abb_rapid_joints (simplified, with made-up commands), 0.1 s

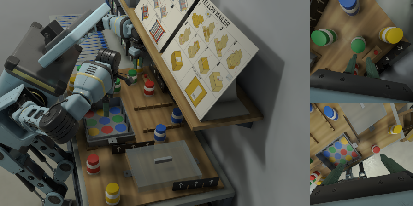R joints 156 46 -90 113 -54 104 -108, 384 -198 305, 0 0 -100, 0 -100 0, 110. L joints 127 68 -88 110 97 -98 0, 462 369 131, 0 0 -100, 67 74 0, 28. Torso joints 386. Base. Camera 550 -1309 1208, 1 78 -62, 100 5 8
T_ROB_R: MoveAbsJ [156.4,45.7,-90.0,112.8,-54.3,103.8,-108.4], v10, fine, tool0;
T_ROB_R: g_MoveTo 110.0;
T_ROB_L: MoveAbsJ [126.9,68.4,-87.5,109.7,96.6,-98.4,-0.3], v10, fine, tool0;
T_ROB_L: g_MoveTo 28.2;
Set_torso [385.7];
Set_base [0.0,0.0,0.0];

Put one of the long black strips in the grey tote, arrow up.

T_ROB_R: MoveAbsJ [156.4,45.6,-90.0,112.7,-54.3,103.9,-108.4], v10, fine, tool0;
T_ROB_L: MoveAbsJ [127.0,67.6,-88.2,103.8,95.5,-98.4,-14.9], v300, fine, tool0;
